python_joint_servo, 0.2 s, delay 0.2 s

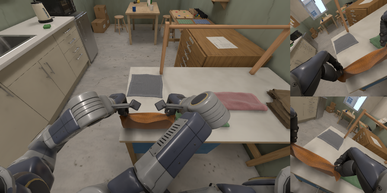R joints -85 80 79 134 -56 -83 -43, 391 -99 1005, 6 15 -99, 100 0 6, 0, tips 15 40 124, 22 53 127, 2 50 125, -13 47 122, -28 49 109. L joints 32 54 -63 133 32 -113 64, 392 86 1004, 5 -15 -99, -100 0 -6, 0, tips 16 -37 124, 21 -52 126, 7 -51 125, -13 -47 122, -28 -49 110. Torso joints 560. Base. Head 0 48. Camera 111 1 1419, 67 0 -74, 0 -100 0
right.servo_j([-1.477, 1.392, 1.378, 2.344, -0.969, -1.440, -0.756])
right.gripper.move(0.000)
right.move_thumb(0.015, 0.040, 0.124)
right.move_index(0.022, 0.053, 0.127)
right.move_middle(0.002, 0.050, 0.125)
right.move_ring(-0.013, 0.047, 0.122)
right.move_little(-0.028, 0.049, 0.109)
left.servo_j([0.563, 0.937, -1.097, 2.321, 0.561, -1.965, 1.121])
left.gripper.move(0.000)
left.move_thumb(0.016, -0.037, 0.124)
left.move_index(0.021, -0.052, 0.126)
left.move_middle(0.007, -0.051, 0.125)
left.move_ring(-0.013, -0.047, 0.122)
left.move_little(-0.028, -0.049, 0.110)
torso.move(0.560)
base.move(0.000, 0.000, 0.000)
head.move(0.000, 0.838)

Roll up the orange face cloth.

right.servo_j([-1.475, 1.418, 1.221, 2.376, -1.089, -1.539, -0.740])
right.move_thumb(0.021, 0.084, 0.097)
right.move_index(0.018, 0.024, 0.111)
right.move_middle(0.006, 0.037, 0.119)
left.servo_j([0.539, 1.062, -1.055, 2.338, 0.696, -2.012, 1.225])
left.move_thumb(0.022, -0.080, 0.098)
left.move_index(0.018, -0.025, 0.112)
left.move_middle(0.005, -0.038, 0.118)
left.move_little(-0.027, -0.050, 0.109)
head.move(0.001, 0.838)
